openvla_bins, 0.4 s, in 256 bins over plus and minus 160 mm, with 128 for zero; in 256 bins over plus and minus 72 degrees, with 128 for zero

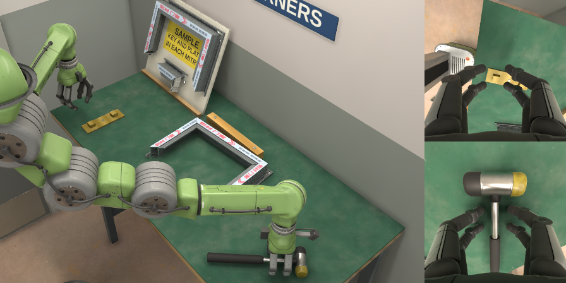R 174 317 1284, 0 73 68, -4 68 -73, 41, tips 18 -27 147, 18 30 147, -18 29 146, -18 -31 147. L -463 -139 1660, 0 73 68, 61 -54 59, 32, tips 19 24 147, 18 -24 146, -18 -24 147, -18 24 147. Base. Camera 1119, 0 -73 -68

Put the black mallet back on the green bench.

128 106 108 128 128 128 75 128 128 128 128 128 127 128 127 128 128 130 127 128 128 128 128 128 128 65 128 128 128 128 128 128 128 128 128 128 128 128 128 128 128
